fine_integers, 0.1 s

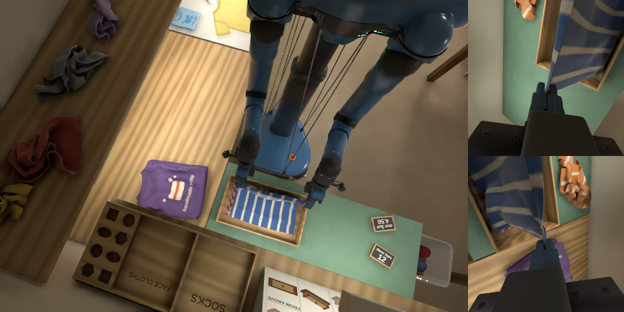R 533 -165 278, 54 0 -84, 84 0 54, 3. L 536 136 293, 55 0 -84, -84 0 -55, 6. Base. Camera 717 -136 1398, -26 -8 -96, -29 96 0
53295,-16494,27827,18895,19008,5642,286,53554,13603,29276,-18956,18908,-5603,624,0,0,0

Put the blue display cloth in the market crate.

54924,-16488,26834,19002,19155,5360,432,55232,13622,28276,-19122,19080,-5357,596,7,-2,-3
